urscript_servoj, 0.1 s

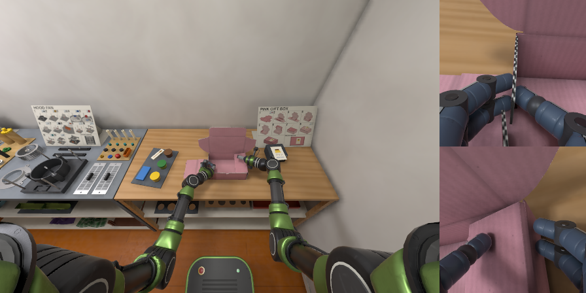R joints 7 12 81 70 -64 59, 695 -158 78, 71 24 -66, -1 -94 -35, 41, tips 0 -30 145, 12 28 147, -12 29 147. L joints -10 3 84 58 -38 41, 671 77 51, 90 -1 -44, -3 -100 -3, 0, tips 0 8 144, 12 -6 147, -12 -6 145. Torso joints 654. Base. Head 0 48. Camera 107 -1 838, 67 0 -74, 0 -100 0
servoj([0.1219, 0.2135, 1.4178, 1.2195, -1.1227, 1.0260]) # right
rq_move(172) # right
set_thumb([0.000, -0.030, 0.145]) # right
set_index([0.012, 0.028, 0.147]) # right
set_middle([-0.012, 0.029, 0.147]) # right
servoj([-0.1769, 0.0591, 1.4679, 1.0105, -0.6646, 0.7141]) # left
rq_move(255) # left
set_thumb([0.000, 0.008, 0.144]) # left
set_index([0.012, -0.006, 0.147]) # left
set_middle([-0.012, -0.006, 0.145]) # left
set_torso([0.654])
set_base([0.000, 0.000, 0.0000])
set_head([0.0008, 0.8374])

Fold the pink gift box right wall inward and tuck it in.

servoj([0.0614, 0.2213, 1.4388, 1.0192, -1.1018, 1.0752]) # right
rq_move(173) # right
set_thumb([0.000, -0.030, 0.146]) # right
set_index([0.012, 0.028, 0.146]) # right
set_middle([-0.012, 0.027, 0.146]) # right
servoj([-0.1844, 0.0539, 1.4056, 1.1568, -0.5973, 0.5660]) # left
set_thumb([0.000, -0.018, 0.128]) # left
set_index([0.012, 0.017, 0.134]) # left
set_middle([-0.012, 0.016, 0.134]) # left
set_torso([0.653])
set_base([0.000, 0.000, -0.0002])
set_head([0.0027, 0.8379])
